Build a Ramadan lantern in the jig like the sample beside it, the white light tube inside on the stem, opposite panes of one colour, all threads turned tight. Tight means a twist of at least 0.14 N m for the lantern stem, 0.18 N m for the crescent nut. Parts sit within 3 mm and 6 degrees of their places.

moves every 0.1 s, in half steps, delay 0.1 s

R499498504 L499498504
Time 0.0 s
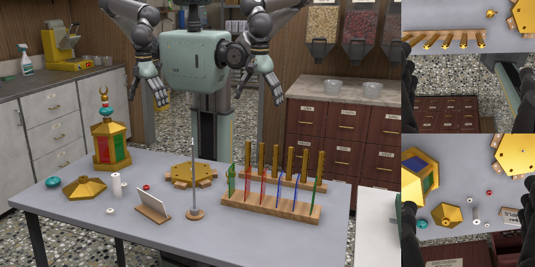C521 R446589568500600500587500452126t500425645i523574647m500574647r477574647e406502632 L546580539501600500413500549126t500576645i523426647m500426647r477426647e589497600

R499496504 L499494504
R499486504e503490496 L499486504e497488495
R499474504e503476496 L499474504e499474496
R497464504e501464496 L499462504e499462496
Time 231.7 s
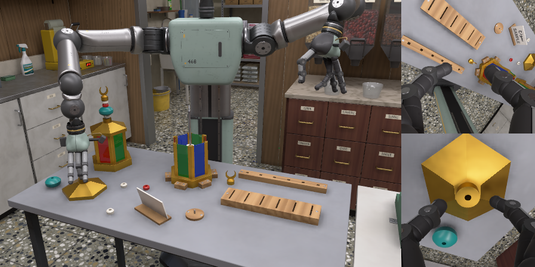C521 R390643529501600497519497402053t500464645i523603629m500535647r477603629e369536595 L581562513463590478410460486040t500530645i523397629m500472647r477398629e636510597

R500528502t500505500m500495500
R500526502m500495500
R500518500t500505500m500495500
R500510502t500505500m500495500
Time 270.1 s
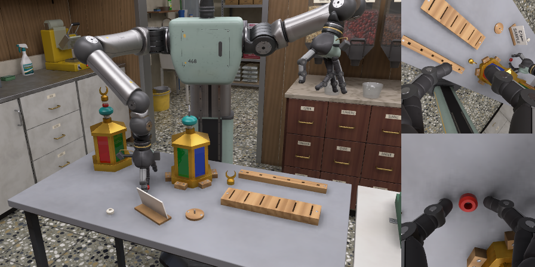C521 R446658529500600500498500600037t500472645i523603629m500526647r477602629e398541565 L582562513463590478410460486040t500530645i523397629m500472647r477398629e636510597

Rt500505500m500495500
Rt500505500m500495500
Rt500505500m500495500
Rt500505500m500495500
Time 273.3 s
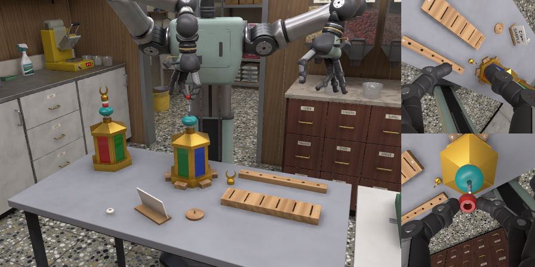C521 R487582551500600500435500576017t500481645i523579644m500516646r477579645e418487576 L582562513463590478410460486040t500530645i523397629m500472647r477398629e636510597

hold
R500500502
hold
hold
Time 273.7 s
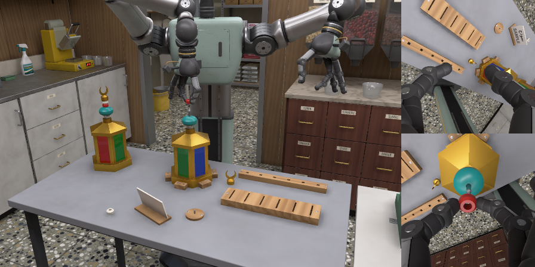C521 R487584551500600500435500576017t500481645i523579644m500516646r477579645e418488576 L581562513463590478410460486040t500530645i523397629m500472647r477398629e636510597

hold
R495508503502500500500
R495518503502500502500
R497526504502500502500
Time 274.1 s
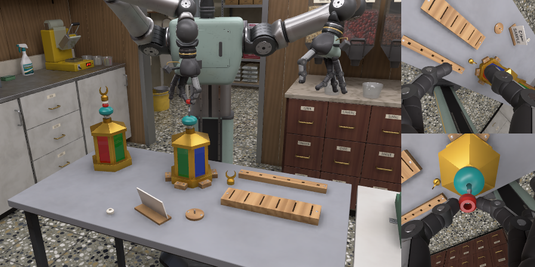C521 R487585551500600501435499576017t500481645i523579644m500516646r477579645e418489575 L582562513463590478410460486040t500530645i523397629m500472647r477398629e636510597

R499530504
R497532504
R498532502
R498528502
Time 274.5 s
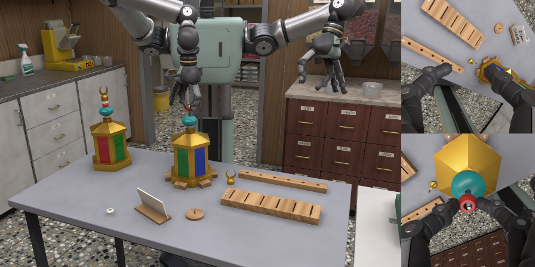C521 R487591551499600501435498576017t500481645i523579644m500516646r477579645e420492572 L582562513463590478410460486040t500530645i523397629m500472647r477398629e636510597

R498520502
hold
R498502502
hold
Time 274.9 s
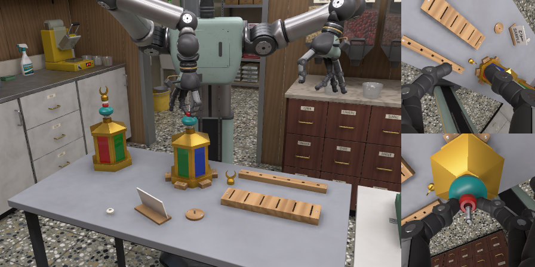C521 R487596551499600501435498576017t500482645i523579644m500516646r477579645e420494570 L581562513463590478410460486040t500530645i523397629m500472647r477398629e636510597

hold
Rt500506498m500490497
Rt500501500m500499500
Rt500499500m500501500
Rt500499500
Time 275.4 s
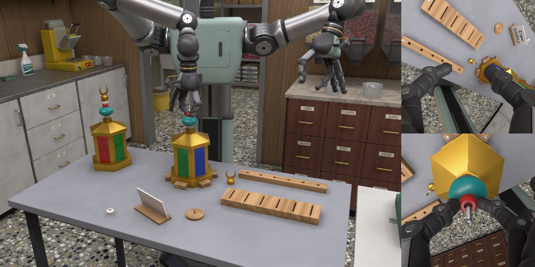C521 R487596551499600501435498576018t500481645i523579644m500517647r477579645e420494570 L582562513463590478410460486040t500530645i523397629m500472647r477398629e636510597

Rt500499500m500500499
R497496504t500498500
R497476504t500495500i500502499m500504500r500502499
R497456504t500491500i500512494m500509500r500512493
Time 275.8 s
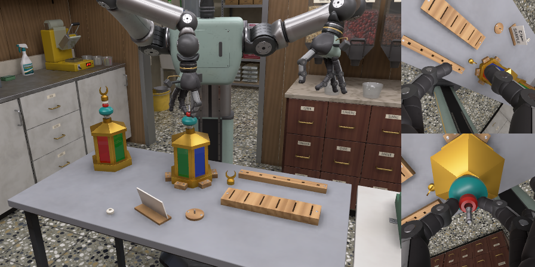C521 R487596551499600501435498576022t500480645i523579644m500519646r477579645e420494570 L582562513463590478410460486040t500530645i523397629m500472647r477398629e636510597

R496444501t500490500i500514492m500511500r500517490
R492450497i500514492r500516489e496474522
R477488482500504500500i500513491m500504500r500512491e490494509
R457530465500510500500i500510492r500508493e481520493
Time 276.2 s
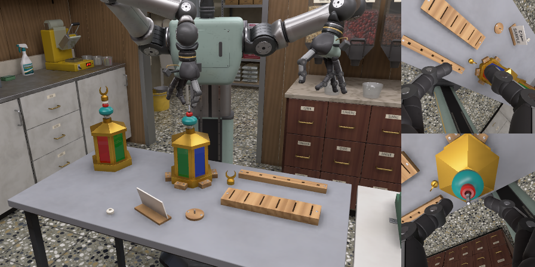C521 R486585551499600501435498576040t500471645i523592637m500529646r477594636e418489575 L582562513463590478410460486040t500530645i523397629m500472647r477398629e636510597

R438560445500514500500e470540483
R426574433500518498500i500503497r500503497e467548480
R422576430498518498500i500504496
R419574428498518500500i500504496
